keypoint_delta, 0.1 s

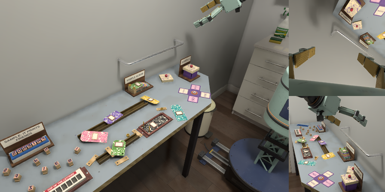R 327 310 1221, -67 60 44, -38 24 -90, 176. Camera 726, 1 59 81, 100 -1 0

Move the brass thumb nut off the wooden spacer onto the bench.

R499501499483508464517492536
